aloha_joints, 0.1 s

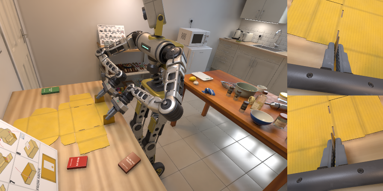R joints 62 24 -106 120 8 -96 105, 404 -58 904, 74 -6 -67, -4 -100 4, 4. L joints 51 49 -95 129 -1 -83 93, 405 163 903, 74 5 -67, 4 -100 -3, 6. Torso joints 482. Base. Camera 578 805 1466, -44 -73 -53, -88 47 10
[0.888, 0.851, -1.660, 2.256, -0.012, -1.452, 1.631, 0.06, 1.078, 0.419, -1.846, 2.090, 0.133, -1.680, 1.833, 0.04, 0.482, 0.000, 0.000, 0.000]

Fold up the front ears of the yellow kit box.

[0.889, 0.851, -1.660, 2.256, -0.009, -1.452, 1.631, 0.00, 1.078, 0.420, -1.846, 2.089, 0.134, -1.679, 1.833, 0.00, 0.482, 0.000, 0.000, 0.000]
